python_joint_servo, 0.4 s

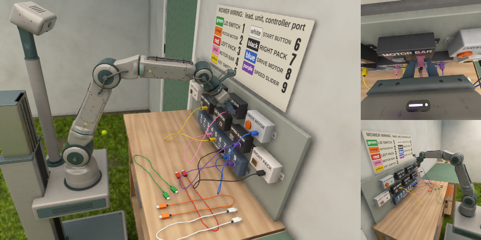R joints 10 18 -4 75 13 47 -19, 699 -111 1131, 67 0 -75, 0 -100 1, 30. Torso joints 375. Base. Camera 197 -908 1562, 29 83 -48, 95 -29 7
arm.servo_j([0.171, 0.307, -0.069, 1.309, 0.231, 0.821, -0.334])
arm.gripper.move(0.030)
torso.move(0.375)
base.move(0.000, 0.000, 0.000)

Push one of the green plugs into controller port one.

arm.servo_j([0.133, 0.183, -0.104, 1.444, 0.156, 0.796, -0.222])
